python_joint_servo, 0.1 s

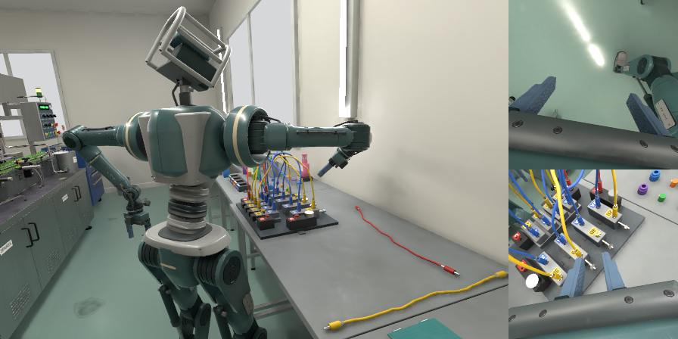R joints 83 57 -92 67 135 -81 -93, 515 -303 1029, -7 71 -70, 100 10 0, 27. L joints 73 105 -146 127 -149 36 -128, 88 404 791, 0 -2 -100, 0 -100 2, 110. Torso joints 470. Base. Camera -659 -607 1332, 86 47 -22, 47 -88 -6
right.servo_j([1.442, 1.000, -1.598, 1.164, 2.360, -1.412, -1.631])
right.gripper.move(0.027)
left.servo_j([1.267, 1.830, -2.543, 2.223, -2.599, 0.628, -2.242])
left.gripper.move(0.110)
torso.move(0.470)
base.move(0.000, 0.000, 0.000)

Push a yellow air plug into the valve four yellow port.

right.servo_j([1.443, 1.012, -1.597, 1.180, 2.360, -1.410, -1.631])
left.servo_j([1.268, 1.838, -2.548, 2.229, -2.614, 0.628, -2.237])
base.move(-0.009, -0.004, 0.000)
